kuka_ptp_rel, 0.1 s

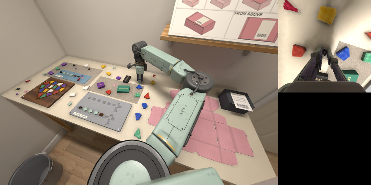R joints 57 97 -88 87 -84 93 -47, 779 -130 800, 0 -1 -100, -98 22 0, 14. Torso joints 565. Base. Head -11 49. Camera 233 -15 1292, 65 -13 -75, -20 -98 0

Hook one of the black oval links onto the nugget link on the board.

PTP_REL {A1 -0.01, A2 0.23, A3 0.19, A4 -0.07, A5 0.22, A6 0.21, A7 -0.03}
GRIP(10.1)
